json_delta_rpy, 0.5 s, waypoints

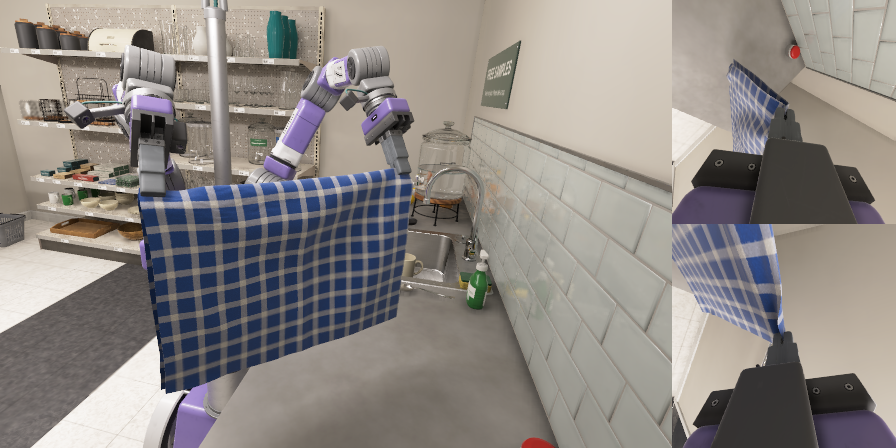R 594 254 453, 63 44 -64, 42 51 75, 3. L 297 555 456, 41 41 -82, 58 58 58, 3. Camera 990 581 584, -92 -19 -34, -22 97 5

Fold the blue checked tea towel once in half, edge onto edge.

{"right": {"position": {"x": 0.0, "y": 0.0, "z": 0.4}, "rotation": {"roll": 0.0, "pitch": -0.1, "yaw": 0.0}, "grip": 0.01}, "left": {"position": {"x": -0.1, "y": 0.0, "z": 0.1}, "rotation": {"roll": 0.0, "pitch": 0.0, "yaw": 0.1}, "grip": 0.01}}
